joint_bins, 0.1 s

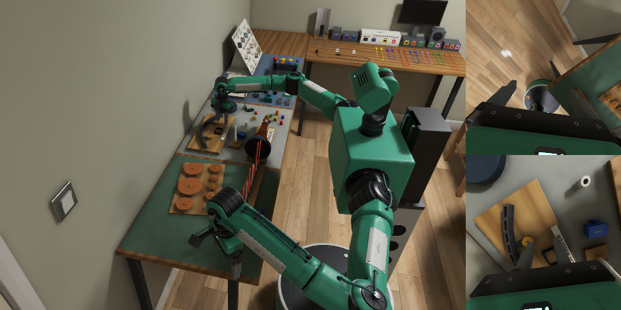R joints 79 62 -82 68 -94 87 121, 643 -583 66, 0 0 -100, -90 44 0, 40. L joints 119 74 -100 106 103 -105 66, 498 455 285, 0 0 -100, 55 -84 0, 110. Torso joints 574. Base. Camera 424 1045 1116, 8 -78 -62, -99 -10 1

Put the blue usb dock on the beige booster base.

126 135 128 143 128 128 97 121 128 128 128 128 128 128 128 255 128 128 128 128
